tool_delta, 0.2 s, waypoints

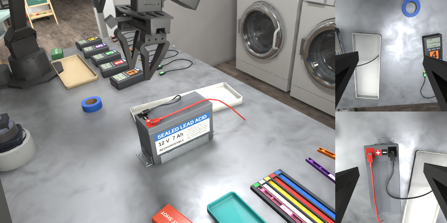R -75 222 494, -13 99 -10, -50 2 87, 66. L -170 138 670, -5 100 -4, -34 3 94, 66. Camera 416, -6 55 83, 99 11 0

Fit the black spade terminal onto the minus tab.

R503500484500500499500 L500500500
